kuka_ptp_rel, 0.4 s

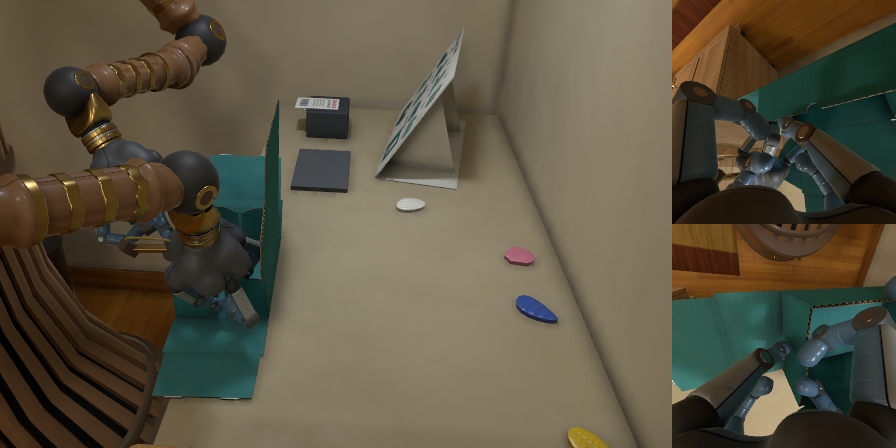R joints 82 65 -125 120 61 -61 3, 450 -254 43, 3 32 -95, 72 65 24, 15, tips 0 0 179, 33 1 131, 0 34 133, -34 0 132. L joints 24 42 -124 126 -5 -90 29, 359 -165 106, 54 -35 -77, -2 91 -42, 16, tips 0 1 180, 34 0 132, 0 -34 132, -34 0 132. Torso joints 453. Base. Camera 601 -1043 689, 4 85 -53, 100 -2 3

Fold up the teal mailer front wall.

R: PTP_REL {A1 0.06, A2 0.03, A3 -0.02, A4 -0.01, A5 0.05, A6 0.05, A7 -0.08}
R: GRIP(15.6)
R: SET_index({index_x 0.5, index_y -0.6, index_z 1.0})
R: SET_middle({middle_x 0.3, middle_y -0.7, middle_z -1.1})
L: PTP_REL {A1 -2.27, A2 -3.42, A3 9.27, A4 0.17, A5 -7.39, A6 -10.30, A7 3.11}
L: GRIP(15.2)
L: SET_thumb({thumb_x 0.0, thumb_y -1.5, thumb_z -1.3})
